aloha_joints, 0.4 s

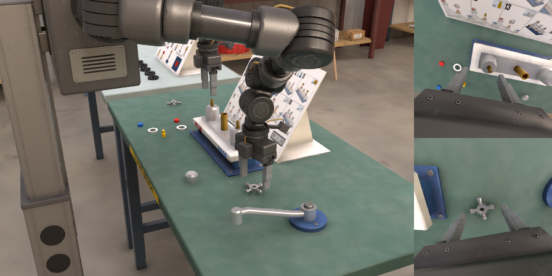R joints 83 25 -124 111 -57 -19 -24, 410 -202 898, 0 0 -100, 29 -96 0, 77. L joints 98 25 -115 121 -68 -5 3, 430 180 1031, 1 0 -100, 0 -100 0, 65. Torso joints 885. Base. Camera -69 -1150 1505, 31 85 -42, 94 -35 -2
[1.710, 0.443, -2.008, 2.114, -1.181, -0.092, 0.054, 0.59, 1.449, 0.437, -2.165, 1.938, -0.994, -0.324, -0.423, 0.70, 0.885, 0.000, 0.000, 0.000]

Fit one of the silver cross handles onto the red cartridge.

[1.750, 0.716, -2.073, 2.169, -1.180, -0.100, -0.236, 0.71, 1.455, 0.441, -2.164, 1.945, -0.996, -0.322, -0.420, 0.70, 0.883, 0.000, 0.000, 0.000]
